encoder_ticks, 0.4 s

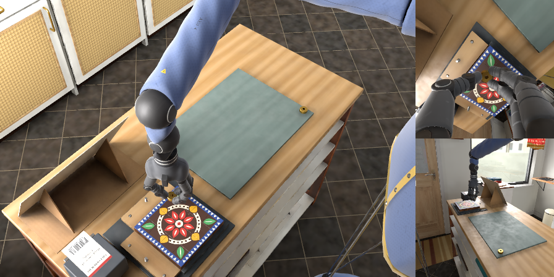R joints 87 17 -108 100 -72 -6 -22, 686 27 101, 0 -1 -100, -97 -25 0, 11, tips 0 -17 175, 15 17 177, -15 17 177. Torso joints 876. Base. Camera 396 609 1189, 18 -58 -79, -95 -31 1
3038,2243,814,3188,1230,1975,1802,11,0,-17,175,15,17,177,-15,17,177,876,0,0,2048

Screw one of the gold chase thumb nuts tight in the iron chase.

3043,2112,810,3089,1239,2009,1989,0,0,8,162,15,-4,168,-15,-4,168,874,0,0,2048
